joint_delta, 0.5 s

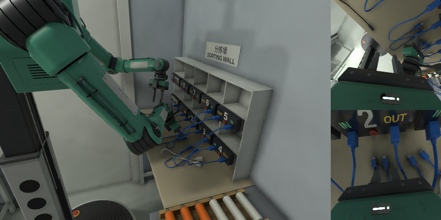R joints 33 4 -72 72 -1 -66 71, 591 61 45, 58 2 -82, 3 -100 0, 26. L joints 38 40 -52 105 69 -98 87, 487 196 215, -21 -17 -96, 59 -81 1, 38. Torso joints 862. Base. Camera 190 -742 605, 32 85 -42, 94 -35 1

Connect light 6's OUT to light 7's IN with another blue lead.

R508478500416505569483500 B500500500
